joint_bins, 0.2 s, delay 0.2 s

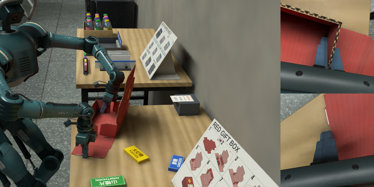R joints 79 53 -98 95 82 -75 45, 467 -283 792, -1 -1 -100, 3 100 -1, 0. L joints 82 27 -102 78 102 -86 51, 447 134 798, -35 -1 -94, -3 100 0, 2. Torso joints 351. Base. Camera 842 -1582 1682, -11 91 -41, 99 13 4

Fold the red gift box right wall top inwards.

133 128 132 132 132 120 130 0 128 128 128 128 128 128 128 0 128 128 128 128
